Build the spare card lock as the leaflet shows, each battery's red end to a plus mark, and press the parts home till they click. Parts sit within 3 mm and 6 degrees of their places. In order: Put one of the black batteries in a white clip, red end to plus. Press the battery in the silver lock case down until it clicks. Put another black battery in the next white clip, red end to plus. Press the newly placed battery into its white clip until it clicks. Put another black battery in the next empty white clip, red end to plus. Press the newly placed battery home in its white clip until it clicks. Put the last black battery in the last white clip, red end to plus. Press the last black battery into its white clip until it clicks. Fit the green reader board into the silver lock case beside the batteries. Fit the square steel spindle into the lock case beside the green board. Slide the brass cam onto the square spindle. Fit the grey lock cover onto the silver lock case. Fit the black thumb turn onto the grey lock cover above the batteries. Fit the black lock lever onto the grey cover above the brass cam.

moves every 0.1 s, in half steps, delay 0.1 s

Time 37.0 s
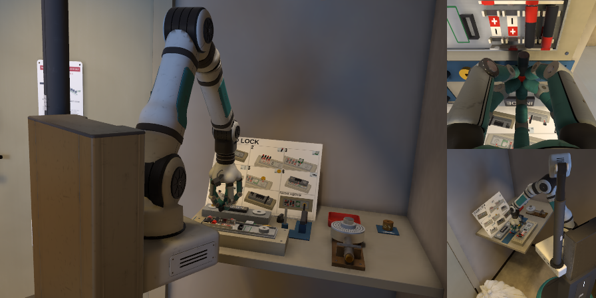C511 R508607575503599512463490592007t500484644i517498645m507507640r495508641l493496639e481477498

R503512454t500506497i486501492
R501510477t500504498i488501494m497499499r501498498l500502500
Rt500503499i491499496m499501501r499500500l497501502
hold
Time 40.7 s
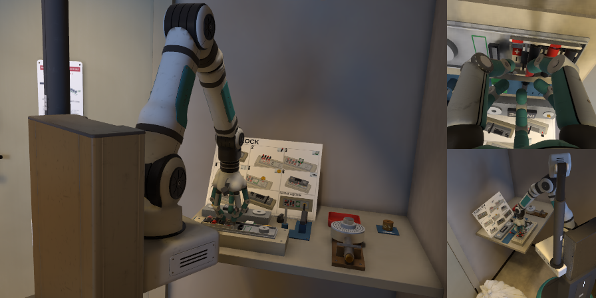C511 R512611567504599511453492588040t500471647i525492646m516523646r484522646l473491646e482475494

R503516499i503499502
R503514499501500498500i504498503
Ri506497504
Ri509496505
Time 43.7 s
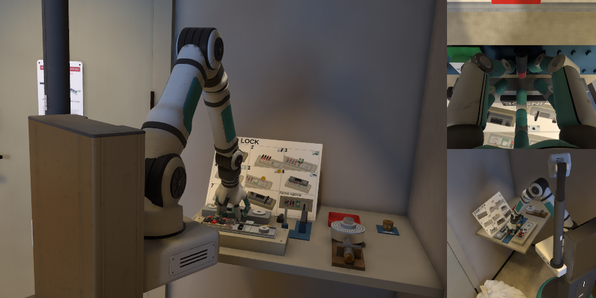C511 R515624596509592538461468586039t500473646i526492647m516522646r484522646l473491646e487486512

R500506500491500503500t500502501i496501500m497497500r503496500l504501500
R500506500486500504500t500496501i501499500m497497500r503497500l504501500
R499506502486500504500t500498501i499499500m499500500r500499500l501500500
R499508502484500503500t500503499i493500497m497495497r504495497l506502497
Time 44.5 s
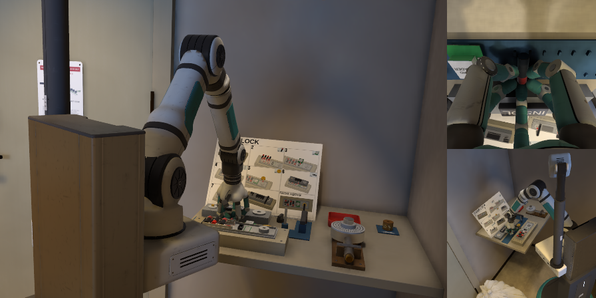C511 R515626596505598521462482591014t500482643i519498644m507511641r492511642l488496641e489490517

R499504497489500503500t500507497i489496496
R499506497489502503500i489495495r503496497
Rt500509495i487495495m496495497r504496498l505503497
hold
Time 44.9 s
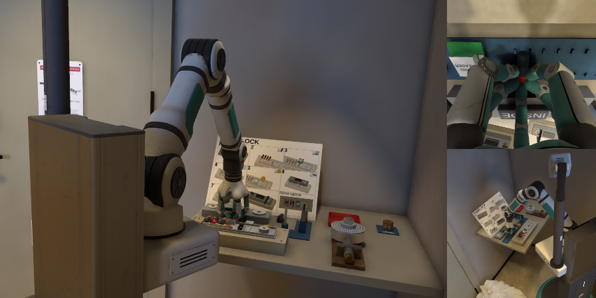C511 R515625597503599513462489592012t500481644i517499644m508509641r493509640l490496640e489493519

R499508496497500501500
Ri487494495m495496497r503497499l505504497
R500508494
R500506494t500509496i486493494m495496496l506505496
R500492494497502501500
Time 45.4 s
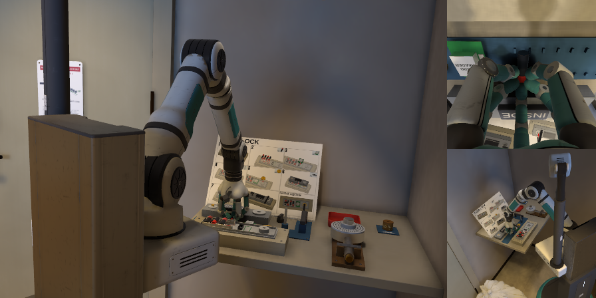C511 R515625597503599513463489592011t500482644i517498644m507509641r494508641l490495641e489493519

R499474491497508501500
R499440485497528503500i486492494m495496496
R498414474497550508500r504495495
R498420461497576509500
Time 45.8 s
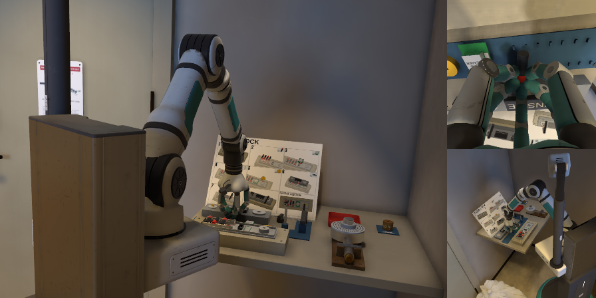C511 R515617595503599511477490597011t500482645i517498644m507509641r494509642l491496641e488489516

R497442453494596511500
R497470453492604510500i486492494m495497497r504495497l506505495
R497490453493606508500
R496498450492606506500
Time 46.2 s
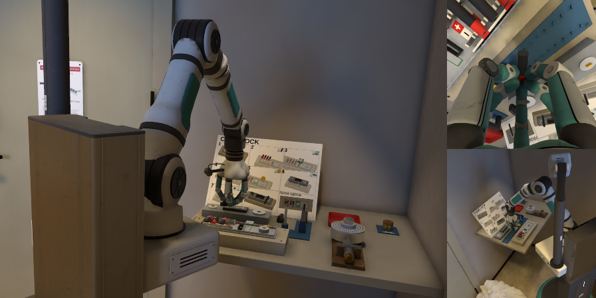C511 R514607585501600505546495589010t500482645i517498644m507509641r494508641l491496640e485482506

R496498450492606506500t500511494i486493494m496496497l504502498
R496498450492606504500
R498498451491606501500
R498498451492606499500t500509496m497497498r503496497l502503499
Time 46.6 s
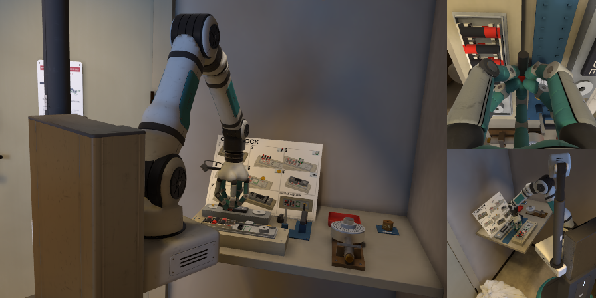C511 R513607574500600499596500529008t500482645i517498645m507507640r495508641l493495640e485480502

R496498450492606499500t500508496i487493494m497498498l501503499
R496498450491606497500t500507496i488493495m498499499r502498498l500503500
R497498453489606494500t500506497i490493496m499501500r500499500l498502501
R497500453490604492500t500504497i492493497m500502501r499501500l496501501
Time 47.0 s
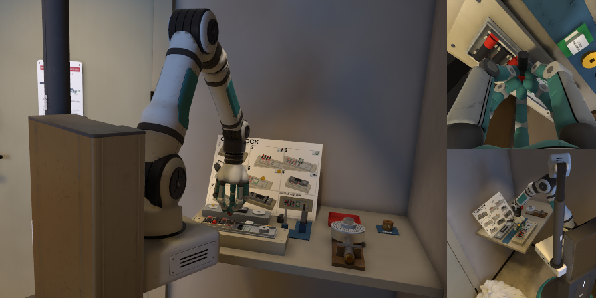C511 R512607564498600493588498452009t500482645i517498645m507507641r495508641l493495640e484477498

R498504455490596492500t500504498i493493498m500503502r499501501l496501502
R497506465494572494500t500504498i493499497m500502501
R497508478495546496500t500507496i489501494m497498498r503496497l502502498
R498506487496522499500t500509496i487501493m496495497r504494496l505503497
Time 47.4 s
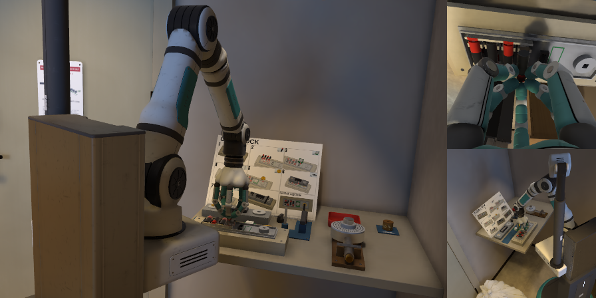C511 R512608556497599488543491410013t500481645i517498645m508510642r493510642l489496642e484476495

Rt500509496m496495497l506503497
Rt500509496i486499494m496495497r505494496l506503497
Rt500503499i491496497m500499500r502499499l500501500
R501498498t500499500i496495499m503503502r499502501l496500502
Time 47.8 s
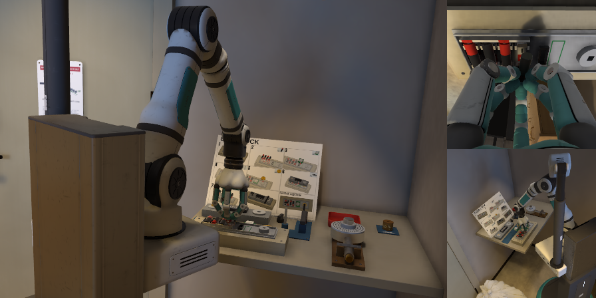C511 R512609555497599487538489408008t500485644i516501644m506508641r494508642l491496641e484476496

R504500501496492511500t500501500
R505504504492484523500t500499501i499495500m504505503r498504503l494499503
R508508503491480527500
R506510502491480527500m502503502r498503502l496499502
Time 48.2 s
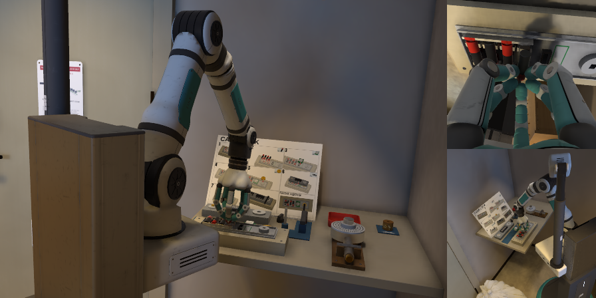C511 R512609556487598483546490412016t500481646i517498645m509512644r492511644l486495643e487478499

R504508501494486519500t500500499i499497500m501502501l497499501
R503508499497492509500i500498500m501502501l497500501
R501506496499498504500i500497500m501502501r499501501l498500501
R501504498t500500501r499501501
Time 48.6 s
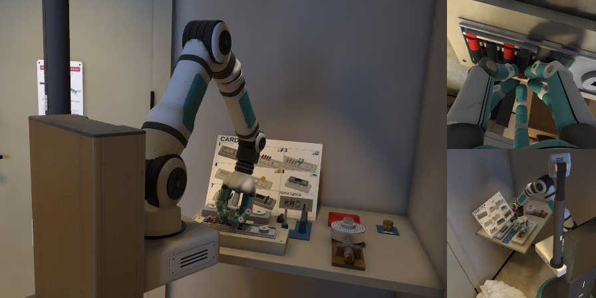C511 R513612556478595477555493417020t500481645i518497645m510515645r490513645l483494645e491483504

R499504497500500500500t500499501i500497501m501502501r498502501l498499501
R499500497t500498501i502497501m502502501r497503501l497499501
R501492496501500498500t500493501i506496501m504506501r495507501l493498501
R504484495503500492500t500491501i509495501m505507501r494508501l492497501
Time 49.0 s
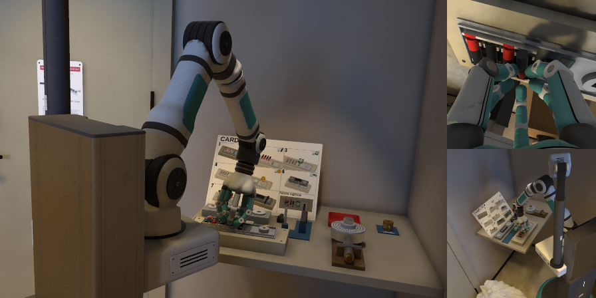C511 R513612556478595477555493417024t500480646i519496646m512517646r488516646l480494646e492483505

R507480492506500483500t500492500i508495500r496506500
R510482489510502478500t500496500i504498500
R510488489511502474500t500499500m501501500
R512492489509500473500
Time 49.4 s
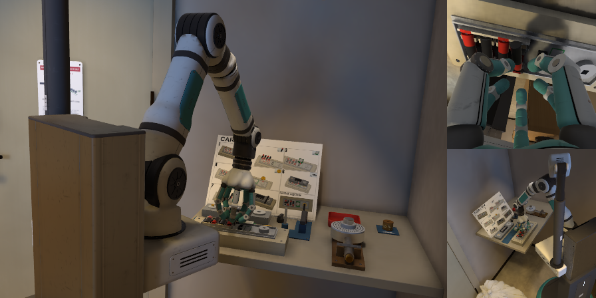C511 R515609555490598482553490416040t500471647i527491646m516523647r484522646l474491647e488479500

R509496492506500481500
R504498495504500489500
hold
R501498496
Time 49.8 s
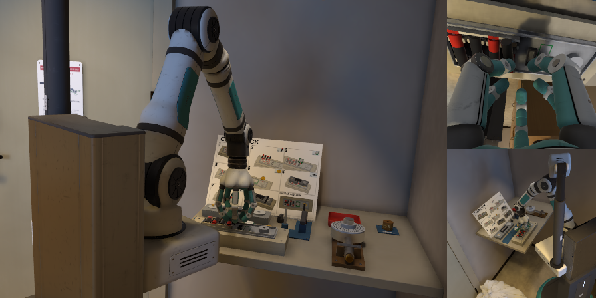C511 R517608554502599486551487415040t500471647i527491646m516523647r483523646l473491647e484476496

hold
hold
R499492515496500501500
R500486532489500503500
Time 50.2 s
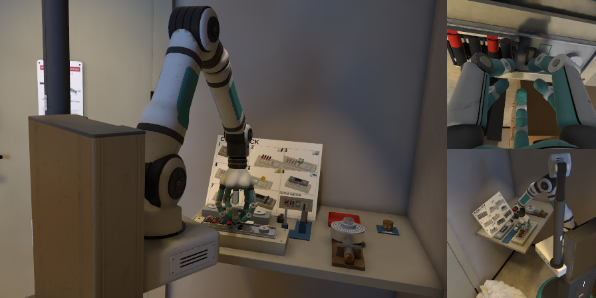C511 R517608555502599485551486415041t500471647i527491646m516523647r483523646l473491647e484476496

R501488540486500504500
R501496540488500504500
R502504530493500502500
R501512515
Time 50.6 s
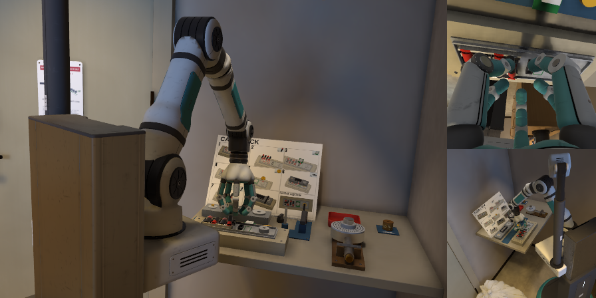C511 R517607563500597476552480417041t500471647i527491646m516523647r483523646l473491647e486481504

R501516503
R501514496
R501508492
R499502489
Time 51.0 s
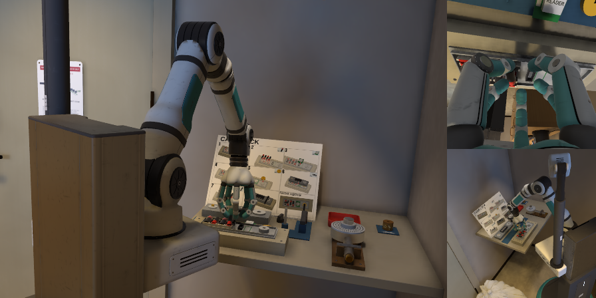C511 R517610564500597476552479417041t500471647i527491646m516523647r483523646l473491647e488483507

R502500488
R502500488
R501498490
R503498492
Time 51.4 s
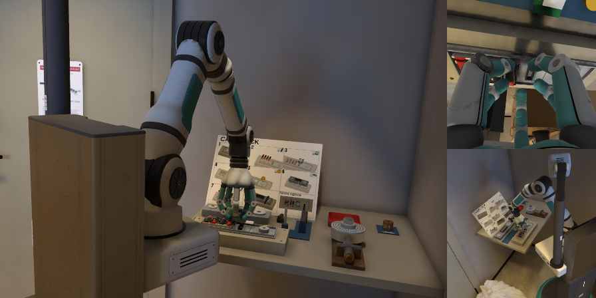C511 R518610563500597476552479417041t500471647i527491646m516523647r483523646l473491647e488483506

R502498494
hold
R501492498
R501486498503500499500
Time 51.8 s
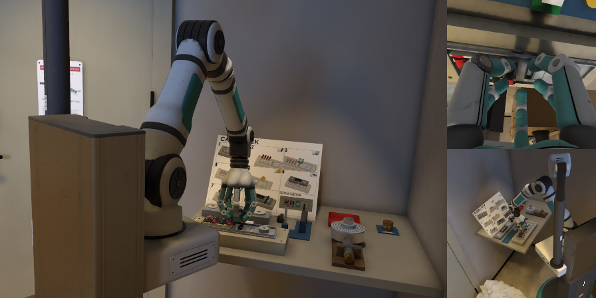C511 R518610562500597476552479417041t500471647i527491646m516523647r483523646l473491647e488483506

R499484485509500499500
R496488469511500497500
R495494458511500497500
R496500461511500497500
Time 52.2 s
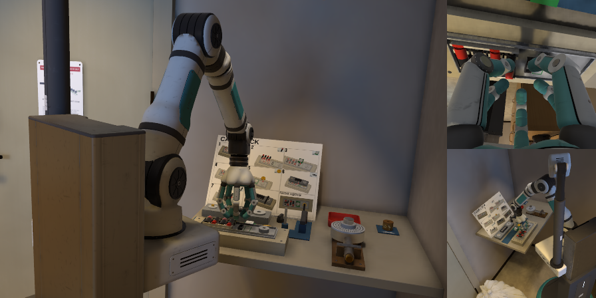C511 R517608558501598482551484416041t500471647i527491646m516523647r483523646l473491647e486479501

R498502474
R499500489
R499498496500500500500
hold
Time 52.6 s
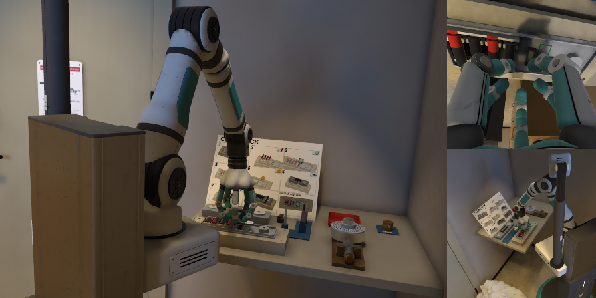C511 R517608554502599486551487415041t500471647i527491646m516523647r483523646l473491647e484476496

hold
R501498498
R501500498
R499508497
R499514497
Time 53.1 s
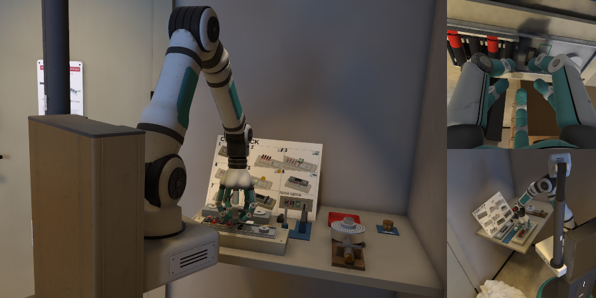C511 R517608554502599486551487415041t500471647i527491646m516523647r483523646l473491647e484476496

R499516497
R501514498
R500516494
R500518494
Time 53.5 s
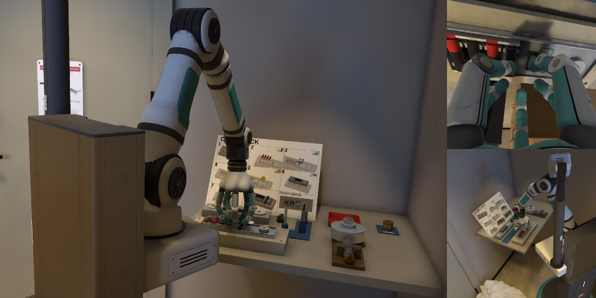C511 R517611555502599487551487415038t500474645i527491646m516523647r483523646l473491647e485477497

Rt500495503
Rt500493504
Rt500492504
Rt500491505
Rt500490505
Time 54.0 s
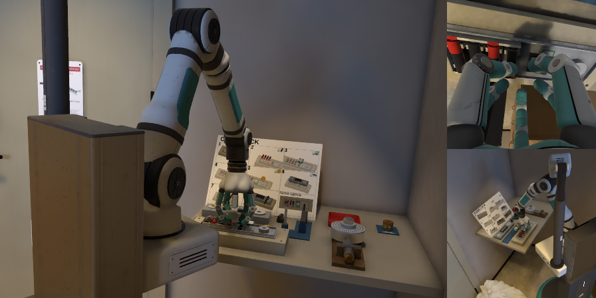C511 R517611555502599488551489415037t500476644i527491646m516523647r483523646l473491647e485477497

R501504492t500489505
R501494492t500487505i502500500m501502500r499502500l498500500
R500484494t500484504i504499500m503504500r497504500l495499500
R499476497498498499500t500485503
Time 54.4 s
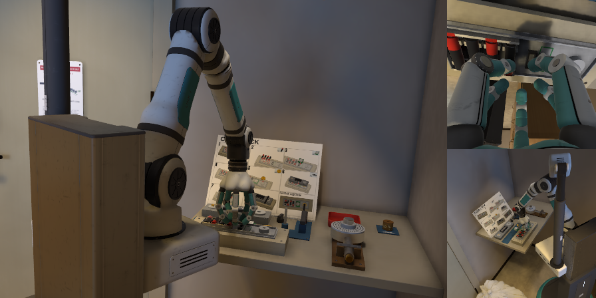C511 R517610554502599487551488415043t500470647i528491646m517524647r483523646l472491647e485477496

R501474503500488500500t500494500l497499500
R504476506499474504500t500505498
R509484516499446508500t500508498
R513494525503420511500
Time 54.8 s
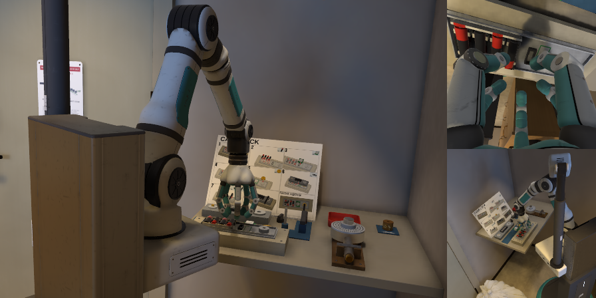C511 R517605556502599486564488424053t500462648i531490646m519527647r481527646l469490647e484476494

R515498532504406512500t500503499
R515498532503400511500
R515498532503400511500
R515498532503400511500
